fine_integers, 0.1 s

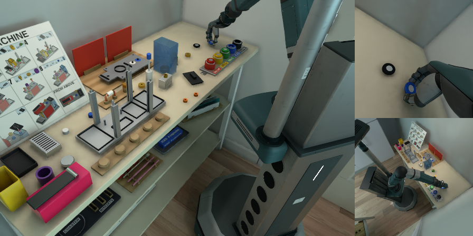R 655 37 869, 2 0 -100, 100 4 2, 30, tips 15 23 124, 24 68 125, 6 68 125. Base. Camera -496 670 1471, 69 -29 -66, -33 -94 7
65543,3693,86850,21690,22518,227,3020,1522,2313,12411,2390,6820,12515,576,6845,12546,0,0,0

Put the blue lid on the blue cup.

63239,2046,90049,22061,22162,229,1525,1523,2960,12311,2319,6477,12415,576,6442,12345,-5,0,2
